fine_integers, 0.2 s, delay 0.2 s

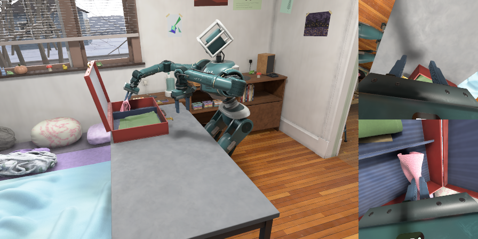R 679 -228 118, 50 -1 -87, 87 1 50, 8. L 394 313 193, 0 0 -100, 94 34 0, 59. Base. Camera 731 1483 666, -24 -88 -40, -96 28 -5
67906,-22829,11835,19186,19314,5037,803,39373,31301,19309,-18051,-25695,-65,5863,0,0,0

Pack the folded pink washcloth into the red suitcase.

64370,-22795,9428,19335,19437,4895,442,39364,31296,19318,-18050,-25695,-73,5862,-3,20,0
